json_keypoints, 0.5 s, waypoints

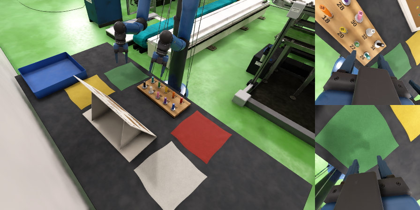R 517 41 86, 15 12 -98, 88 -47 8, 56. L 435 333 124, 34 5 -94, 69 -70 21, 66. Base. Camera 977 996 786, -43 -50 -75, -78 62 3
{"right": {"points": [499.0, 26.3, 203.3, 483.8, 59.4, 82.8, 550.6, 23.2, 88.5]}, "left": {"points": [394.4, 326.9, 236.7, 464.5, 302.6, 133.0, 405.5, 362.5, 114.8]}, "base": [0.0, 0.0, 0.000]}

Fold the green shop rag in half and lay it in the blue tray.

{"right": {"points": [518.1, 4.1, 193.1, 485.1, 16.4, 71.8, 563.2, 4.0, 75.1]}, "left": {"points": [476.1, 226.3, 221.4, 541.0, 219.7, 112.7, 463.4, 240.6, 96.1]}, "base": [0.2, 0.2, -0.001]}
